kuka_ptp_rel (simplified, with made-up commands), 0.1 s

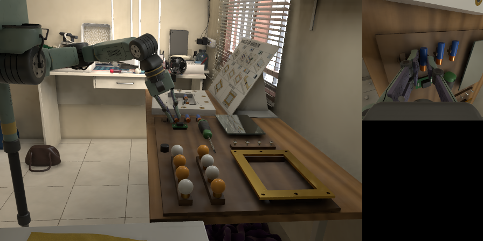R joints -85 86 80 132 105 84 40, 663 123 35, 42 2 -91, 90 5 42, 15. Torso joints 591. Base. Camera 612 -876 366, 7 94 -33, 100 -6 5

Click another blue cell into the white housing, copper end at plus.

GRIP(0.0)
